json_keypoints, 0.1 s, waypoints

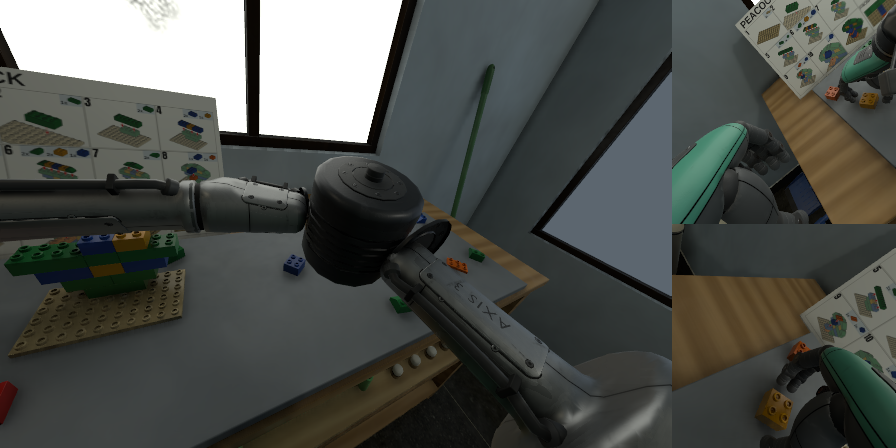R 536 230 41, 0 0 -100, 86 51 0, 54, tips 14 12 124, 24 81 125, 7 81 125, -10 40 66, -22 39 60. L 400 419 217, -1 0 -100, -100 9 1, 53, tips 15 -13 125, 21 -81 125, 4 -81 126, -12 -82 122, -27 -84 109. Base. Head -28 12. Camera 260 -44 341, 71 -47 -52, -44 -88 19
{"right": {"points": [536.2, 230.7, 161.0, 503.9, 211.6, 41.2, 567.6, 249.3, 40.9], "thumb": [14.4, 12.2, 124.4], "index": [23.7, 81.3, 125.3], "middle": [6.8, 81.1, 125.0], "ring": [-9.6, 40.0, 66.2], "little": [-21.6, 39.4, 59.9]}, "left": {"points": [401.3, 419.3, 337.0, 364.0, 422.5, 217.2, 436.9, 416.1, 216.7], "thumb": [14.8, -12.9, 124.6], "index": [21.0, -81.1, 125.4], "middle": [4.1, -81.0, 125.7], "ring": [-12.4, -82.0, 121.6], "little": [-27.2, -83.8, 109.2]}, "base": [0.0, 0.0, 0.000], "head": [-0.497, 0.206]}

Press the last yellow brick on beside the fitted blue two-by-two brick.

{"right": {"points": [535.4, 231.6, 157.5, 503.3, 212.1, 37.5, 568.1, 249.6, 37.5], "thumb": [14.6, 12.1, 124.4], "index": [23.6, 81.3, 125.0], "middle": [6.8, 81.2, 125.0], "ring": [-9.6, 39.9, 65.5], "little": [-21.5, 39.4, 60.0]}, "left": {"points": [401.1, 419.4, 337.7, 364.0, 421.8, 217.9, 437.0, 415.6, 217.6], "thumb": [14.9, -12.6, 124.7], "index": [20.9, -81.5, 126.0], "middle": [4.1, -80.9, 125.8], "ring": [-12.4, -82.3, 121.6]}, "base": [0.2, -0.5, 0.000], "head": [-0.487, 0.202]}
